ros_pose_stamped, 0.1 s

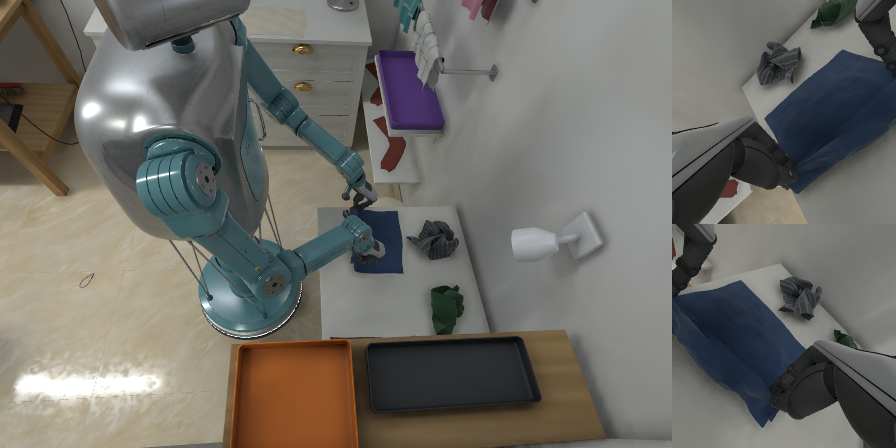R 439 -126 47, -24 0 -97, 97 0 -24, 0, tips 14 37 124, 22 47 125, 4 47 124. L 442 74 48, -24 0 -97, -97 0 24, 0, tips 13 -37 125, 17 -51 125, 5 -52 126. Base. Camera 239 -595 1079, 10 50 -86, 99 -7 8
right_pose: {position: {x: 0.4393, y: -0.1260, z: 0.0467}, orientation: {x: -0.703, y: -0.701, z: 0.086, w: 0.087}}
right_gripper: {position: 0.0000}
right_thumb: {thumb_x: 0.0144, thumb_y: 0.0366, thumb_z: 0.1238}
right_index: {index_x: 0.0220, index_y: 0.0474, index_z: 0.1247}
right_middle: {middle_x: 0.0043, middle_y: 0.0473, middle_z: 0.1242}
left_pose: {position: {x: 0.4421, y: 0.0739, z: 0.0479}, orientation: {x: 0.700, y: -0.703, z: -0.086, w: 0.086}}
left_gripper: {position: 0.0000}
left_thumb: {thumb_x: 0.0131, thumb_y: -0.0375, thumb_z: 0.1255}
left_index: {index_x: 0.0169, index_y: -0.0511, index_z: 0.1255}
left_middle: {middle_x: 0.0052, middle_y: -0.0519, middle_z: 0.1260}
base: {forward: 0.0000, left: 0.0000, turn_left: 0.000}

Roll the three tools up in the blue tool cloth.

right_pose: {position: {x: 0.4469, y: -0.1266, z: 0.0447}, orientation: {x: -0.703, y: -0.701, z: 0.086, w: 0.086}}
right_gripper: {position: 0.0001}
right_thumb: {thumb_x: 0.0171, thumb_y: 0.0574, thumb_z: 0.1158}
right_index: {index_x: 0.0192, index_y: 0.0342, index_z: 0.1189}
right_middle: {middle_x: 0.0047, middle_y: 0.0418, middle_z: 0.1212}
left_pose: {position: {x: 0.4501, y: 0.0741, z: 0.0459}, orientation: {x: 0.700, y: -0.704, z: -0.086, w: 0.086}}
left_thumb: {thumb_x: 0.0176, thumb_y: -0.0640, thumb_z: 0.1147}
left_index: {index_x: 0.0197, index_y: -0.0351, index_z: 0.1188}
left_middle: {middle_x: 0.0051, middle_y: -0.0432, middle_z: 0.1208}
base: {forward: 0.0001, left: 0.0001, turn_left: 0.000}
